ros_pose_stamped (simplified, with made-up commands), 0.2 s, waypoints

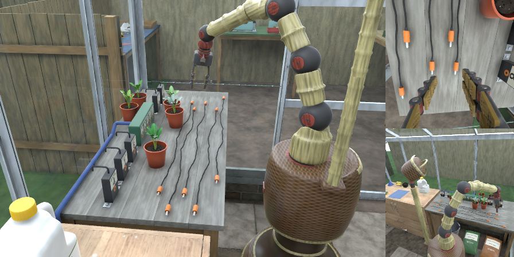R 558 -393 120, 16 -13 -98, 98 14 14, 52. Base. Camera 343 1242 691, 13 -88 -45, -99 -15 0
pose: {position: {x: 0.5577, y: -0.3935, z: 0.1202}, orientation: {x: 0.655, y: 0.749, z: 0.004, w: 0.100}}
gripper: {position: 0.0523}
base: {forward: 0.0000, left: 0.0000, turn_left: 0.000}

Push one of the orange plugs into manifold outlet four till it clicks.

pose: {position: {x: 0.5815, y: -0.3943, z: 0.0899}, orientation: {x: 0.698, y: 0.714, z: -0.012, w: 0.051}}
gripper: {position: 0.0527}
base: {forward: -0.0001, left: -0.0001, turn_left: 0.000}
